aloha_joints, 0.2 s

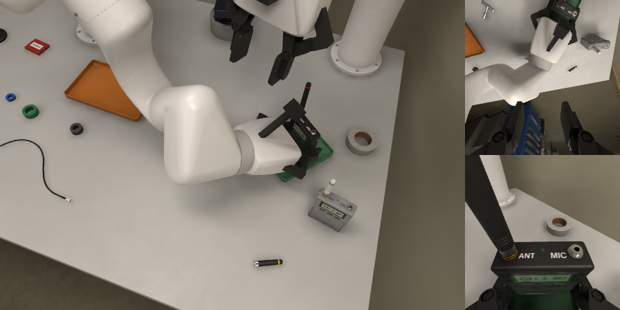R joints 20 49 27 99 62 54 -136, 368 195 49, -54 74 -41, 81 59 0, 64. L joints 55 -20 -21 124 -7 60 -172, 439 101 323, 20 -16 -97, 48 87 -5, 50. Camera 764 108 617, -52 -6 -85, -14 99 2
[0.959, -0.350, -0.373, 2.170, -0.120, 1.047, -3.003, 0.56, 0.344, 0.861, 0.468, 1.730, 1.087, 0.939, -2.373, 0.72]

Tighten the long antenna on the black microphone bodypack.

[0.959, -0.350, -0.373, 2.170, -0.119, 1.047, -3.003, 0.56, 0.347, 0.887, 0.466, 1.719, 1.087, 0.931, -2.387, 0.62]
